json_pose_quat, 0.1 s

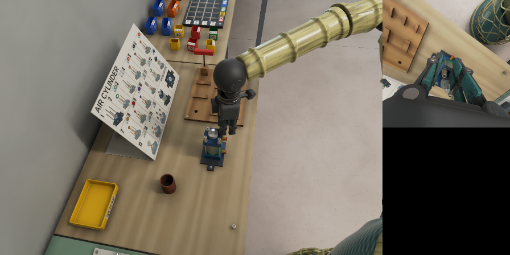R 618 -215 142, 0 0 -100, -57 82 0, 26. Base. Camera 403 276 921, 33 -46 -83, -86 -51 -7
{"arm": {"position": [0.618, -0.215, 0.142], "rotation": [0.000, 0.297, -0.955, -0.001], "gripper": 0.026}, "base": [0.000, 0.000, 0.000]}

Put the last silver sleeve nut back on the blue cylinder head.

{"arm": {"position": [0.617, -0.214, 0.155]}}
